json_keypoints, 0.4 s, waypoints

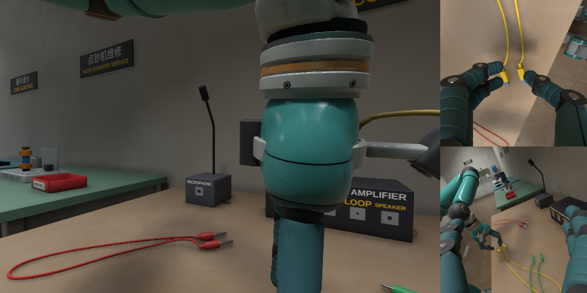R 482 -215 343, 19 98 -7, 94 -20 -29, 126, tips 0 -75 146, 12 74 147, -12 74 147. L 348 72 89, 16 8 -98, -97 -15 -17, 26, tips 0 22 145, 12 -21 147, -12 -21 147. Base. Head 29 2. Camera 181 44 207, 87 48 -3, 48 -88 0
{"right": {"points": [459.1, -332.1, 351.0, 413.6, -199.8, 363.9, 550.2, -229.3, 321.4], "thumb": [0.0, -74.9, 145.6], "index": [11.5, 73.6, 146.7], "middle": [-11.5, 73.6, 146.7]}, "left": {"points": [328.4, 62.9, 206.5, 325.8, 69.0, 84.5, 370.2, 75.9, 92.5], "thumb": [0.0, 21.7, 145.3], "index": [11.5, -21.0, 146.6], "middle": [-11.5, -21.0, 146.6]}, "base": [0.0, 0.0, 0.000], "head": [0.505, 0.034]}

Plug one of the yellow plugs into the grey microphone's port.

{"right": {"points": [459.0, -332.2, 351.5, 413.5, -199.9, 364.4, 550.1, -229.4, 322.0]}, "left": {"points": [322.2, 69.6, 216.6, 315.8, 84.8, 95.6, 358.7, 99.2, 103.8], "thumb": [0.0, 22.0, 145.4], "index": [11.5, -21.7, 146.7], "middle": [-11.5, -21.7, 146.7]}, "base": [-0.1, 0.0, 0.000]}
